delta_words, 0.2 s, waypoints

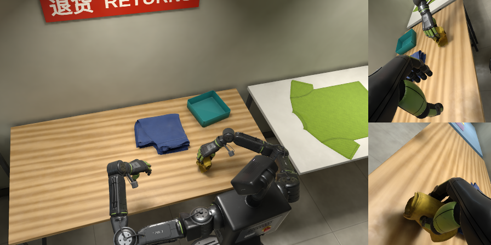R 244 1580 1038, -5 100 -1, -95 -5 -30, 22, tips 15 29 125, 21 66 126, 4 66 125, -12 61 121, -28 62 109. L -99 1411 817, 6 100 6, -74 9 -67, 59, tips 15 -10 125, 21 -84 125, 4 -84 125, -13 -85 121, -28 -87 110. Base. Camera 1673, 6 77 64, 100 -8 0

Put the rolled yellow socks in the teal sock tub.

R up 20 away 5 cw 1 tipright 1 close 3t500502500i500499500m500499501r500499500l500500500 L right 0 cw 1 open 1t500500500i500501500m500502500r500500500l500501500 B501500500
